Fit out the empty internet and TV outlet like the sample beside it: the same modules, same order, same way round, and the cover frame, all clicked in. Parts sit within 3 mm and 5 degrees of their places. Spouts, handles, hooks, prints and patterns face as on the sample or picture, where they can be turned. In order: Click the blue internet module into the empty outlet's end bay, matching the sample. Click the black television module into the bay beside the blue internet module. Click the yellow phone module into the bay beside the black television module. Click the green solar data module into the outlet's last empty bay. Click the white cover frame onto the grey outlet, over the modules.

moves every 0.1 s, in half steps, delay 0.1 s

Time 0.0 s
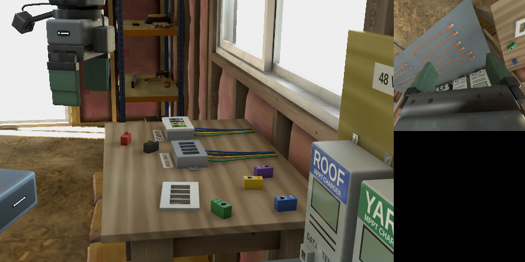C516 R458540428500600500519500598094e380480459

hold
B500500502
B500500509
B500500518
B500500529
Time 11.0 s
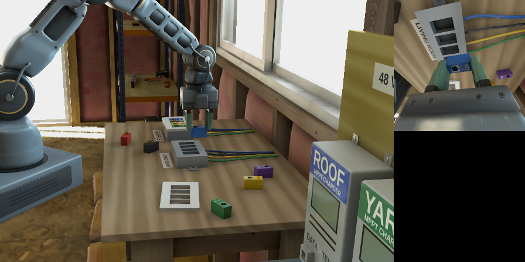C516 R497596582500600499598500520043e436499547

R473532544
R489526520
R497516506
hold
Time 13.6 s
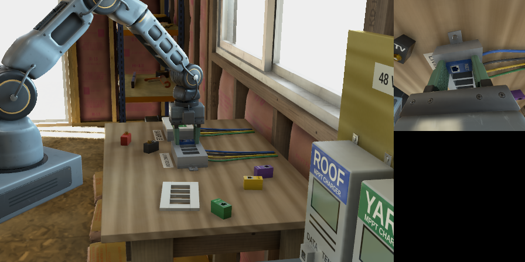C516 R492610590500600500598500519055e440504553

hold
R500498500
R500488500
R496474499500496500500
R475462504500480500500
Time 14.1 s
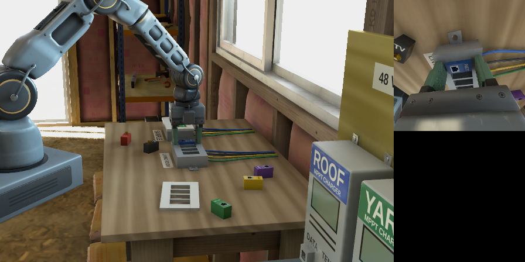C516 R492608590500600499598500519056e439503552

R450456510500460500500
R422468518500440500500
R408488519500426500500
R412510518500428500500
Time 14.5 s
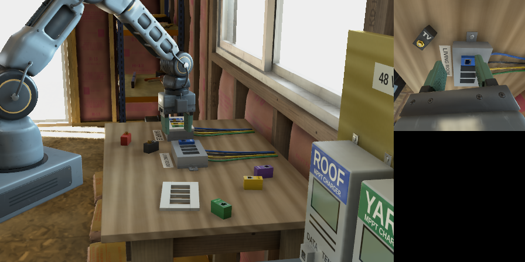C516 R480601592500600500586500550056e428495551

R427524514500440502500
R456530509500464502500
R481526505500484500500
R494516501500494500500
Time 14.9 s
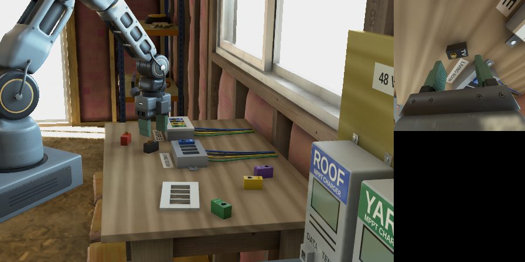C516 R467606595500600500562500578056e425495553

R498506500
hold
hold
R502510500
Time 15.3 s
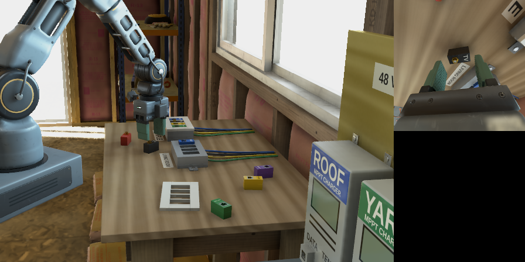C516 R466607595500600500561500579056e425495553

R502518498500502500500
R502522498
R500522498
R500518500
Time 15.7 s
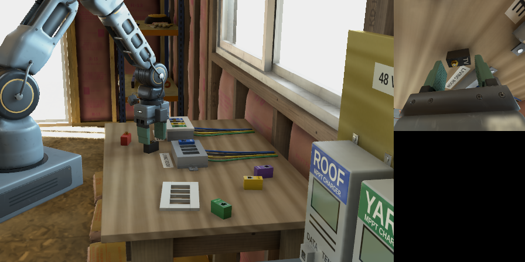C516 R466611594500600500562500579056e427497555

R502512502500500500460
R500506500500500500460
R500502500500500500460
hold
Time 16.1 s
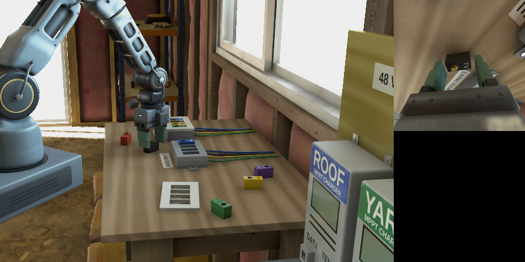C516 R466613594500600500562500579055e428498556

hold
R500500500500500500460
R500500500500500500490
R500500500500500500490
R500498500500500500490
R500490500
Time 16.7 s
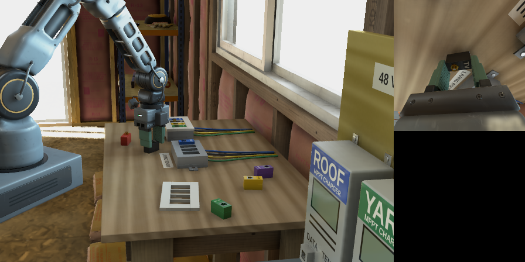C516 R466613595500600500562500579043e428498556

R500476498
R505452495500506500500
R517432493500514500500
R544428481500532500500
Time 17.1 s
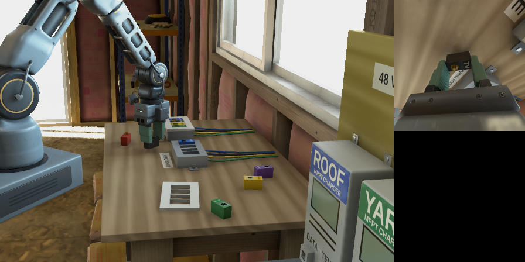C516 R467606594500600500564500577043e425494551

R568440467500552500500
R586468457500566500500
R590494456500570500500
R579520462500560500500
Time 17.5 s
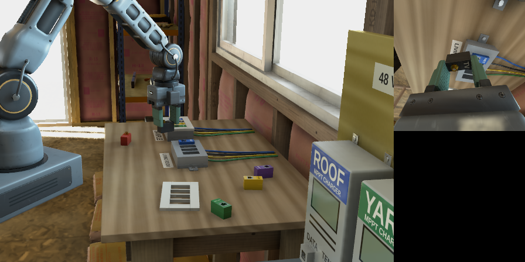C516 R482595587500600500589500546043e430494546

R562536470500546500500
R535538483500528498500
R513530494500512498500
R502516498
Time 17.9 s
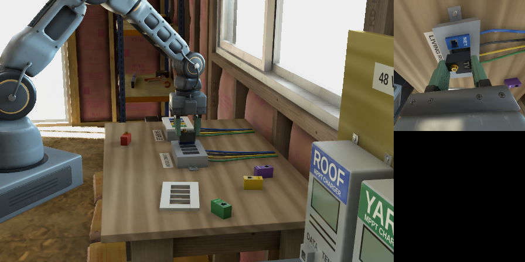C516 R493602582500600500598500518043e437499547

R500506500
hold
hold
hold
R500502500
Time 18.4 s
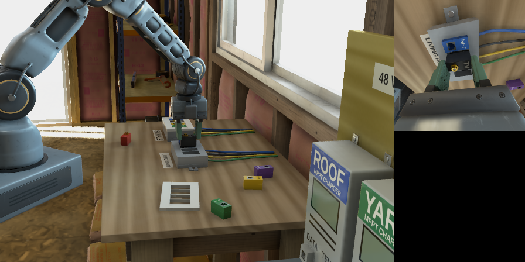C516 R494603582500600500598500518043e437500547

R498504500
R498510500
R500514500
R500518500
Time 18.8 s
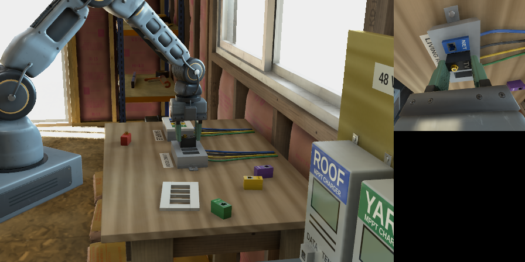C516 R493605582500600500598500518043e438500547

R500522500
R500524500
R500526500
R500526500
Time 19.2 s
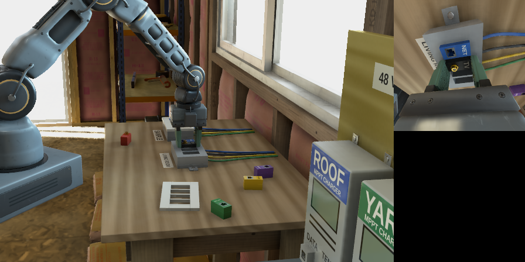C516 R493609582500600500598500518043e440502549

R500534500
R500536500
hold
hold
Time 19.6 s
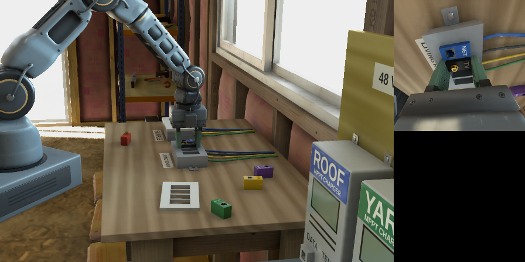C516 R493610582500600501598499518043e440503549

R500518500
R500506500498500502513
R500504500
hold
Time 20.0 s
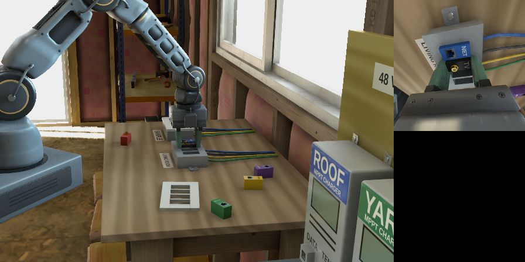C516 R493610582500600500598500518043e440503549

hold
hold
R500500500
R498496500500500500500
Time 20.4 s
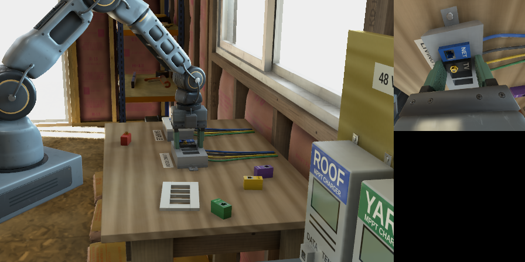C516 R493610582500600500598500518056e440503549

R500488500
R503478496
R518464479500502500500
R534456455500504500500
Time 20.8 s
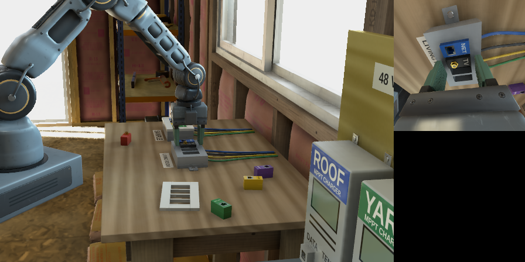C516 R495605580500600500598500518056e439501547

R554462430500508500500
R567474414500510500500
R572488404500510500500
R573494402500510500500
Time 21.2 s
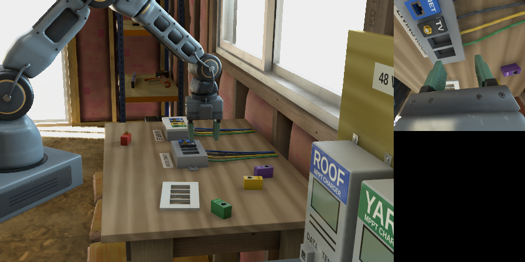C516 R508599563500600500599500512056e443501538

R573498402500510500500
R574502405498510500500
R574508405498510500500
R572514406498510500500
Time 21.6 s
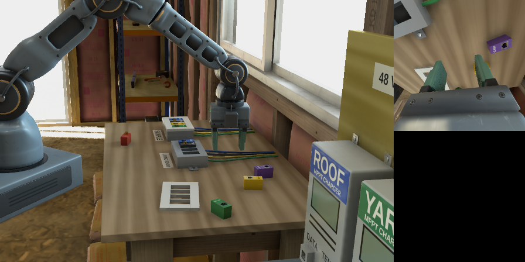C516 R524600543499600500600501504056e452508530

R560524419500508498500
R549530437500506498500
R530530462
R515526482
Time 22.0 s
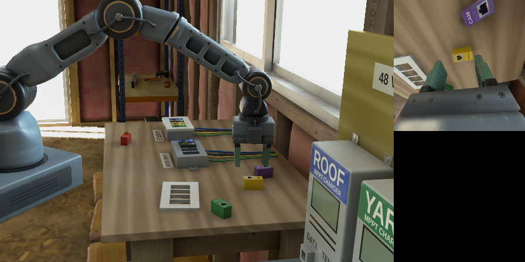C516 R535605529500600500600500500056e459517524

R503516494
hold
hold
hold
hold
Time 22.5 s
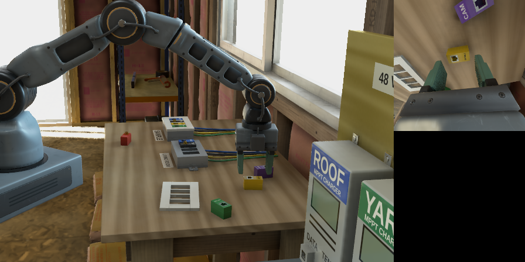C516 R535607528500600500600500500056e460518523

R500510502
R500518502
R500524502
R500522500
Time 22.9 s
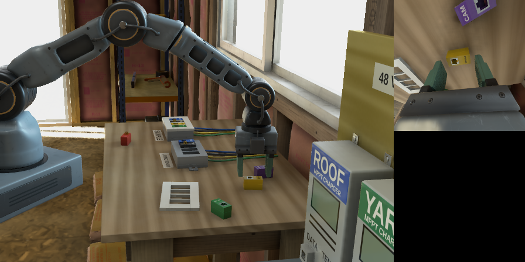C516 R535610528500600500600500500056e461520523

R498518500
R500512500500500500460
R500506500500500500460
R500500500500500500460
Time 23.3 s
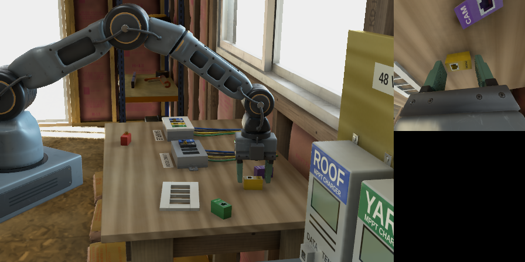C516 R535613528500600500600500500056e461521523

hold
R500500500500500500460
R500500500500500500460
R500498500500500500490
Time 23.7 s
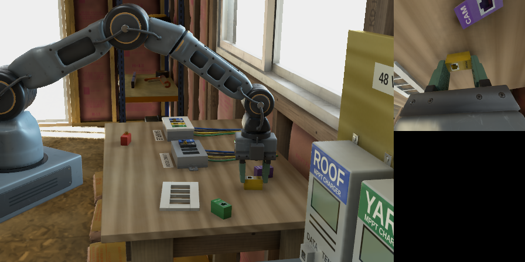C516 R535613528500600500600500500043e461521523

R500490500500500500490
R498474502500500500490
R492450511
R482432523500498500500
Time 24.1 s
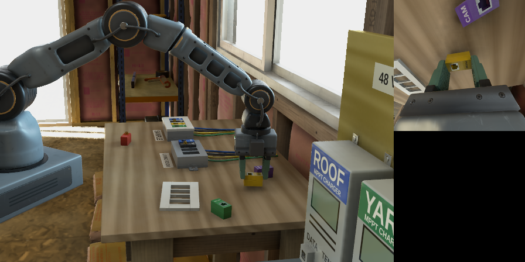C516 R534608529500600500600500500043e459518524

R462430546500494500500
R442440568500492502500
R428458583500490502500
R422476591500490500500
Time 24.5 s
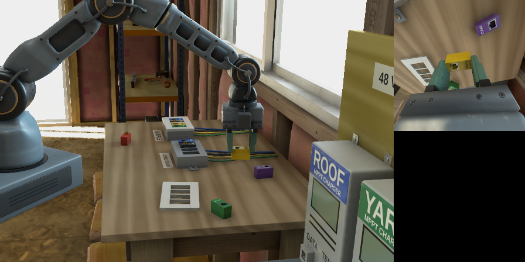C516 R523595542500600500600500505043e449505529

R422492593500490500500
R422500593500488502500
R422508593502488502500
R424516591502490500500
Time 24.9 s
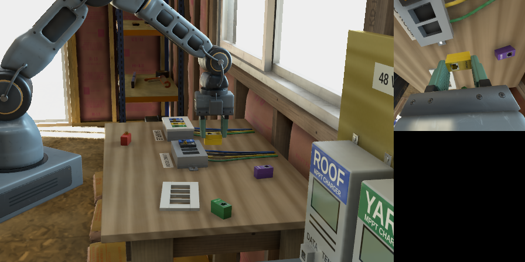C516 R506594562500600500599500513043e440498537

R435528578500492500500
R450536561500494500500
R472536534
R488530514502498500500
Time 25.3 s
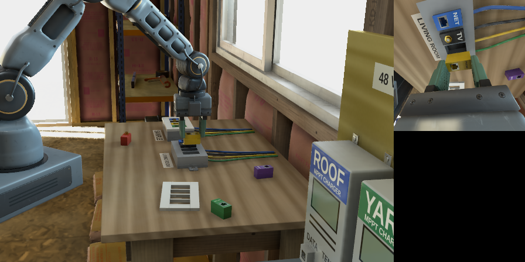C516 R495601574500600500598500518043e437498543

hold
R500506502
R500500500
hold
hold
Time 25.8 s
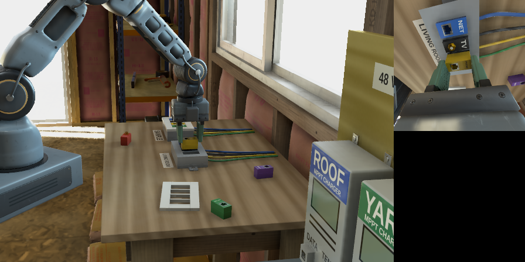C516 R495603575500600500598500518043e438498544

R500502500
R500504500
R500510500
R500514500
R500520500
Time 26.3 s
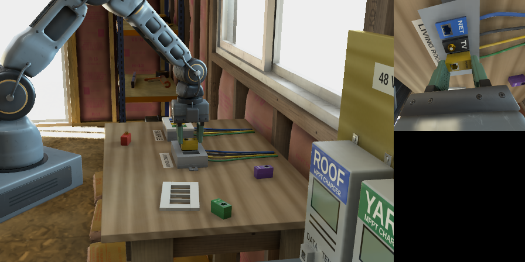C516 R495605575500600500598500518043e438499544

R500522500
R500526500
R500526500
R500526500
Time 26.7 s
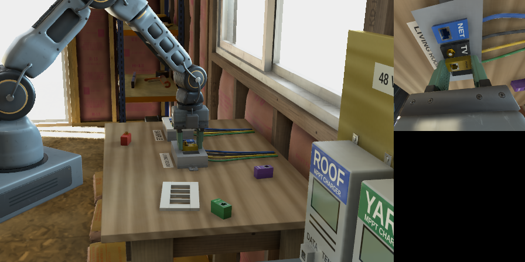C516 R495609575500600500598500518043e440501545

R500534500
R500536500
hold
hold
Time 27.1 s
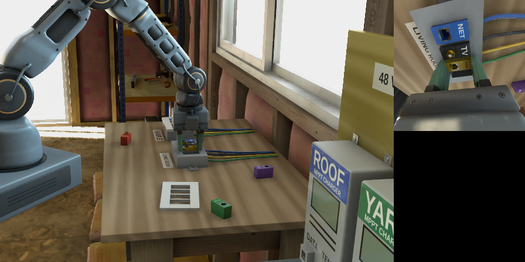C516 R495609575500600501598499518043e441501545

R500520500
R500506500498500502513
R500504500
hold
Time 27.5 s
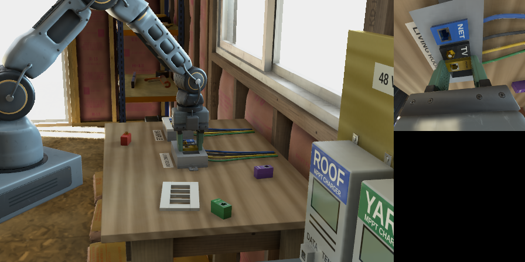C516 R495609575500600500598500518046e440501545

R500502500
hold
hold
R500498500
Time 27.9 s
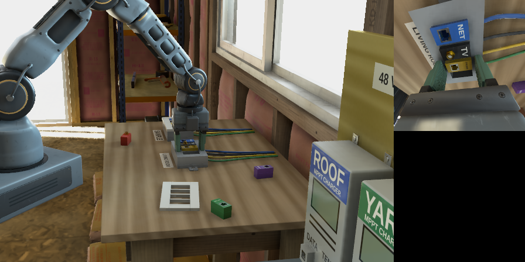C516 R495610575500600500598500518056e441501545

R500486498500498500500
R501472492500494500500
R508462465500476500500
R517460434500454500500
